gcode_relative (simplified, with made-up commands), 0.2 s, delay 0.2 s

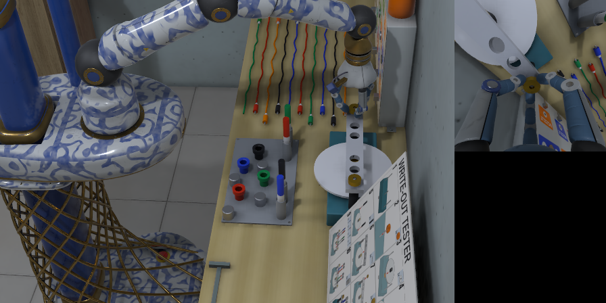R 658 60 138, 0 -1 -100, -31 95 -1, 24, tips 0 -17 146, 18 10 146, -19 11 146. Base. Camera 545 -1331 1302, -11 72 -68, 99 8 -7

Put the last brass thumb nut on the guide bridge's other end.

G91 G1 X0.0 Y-0.1 Z0.8 A-0.1 B0.0 C-23.1 S8.5
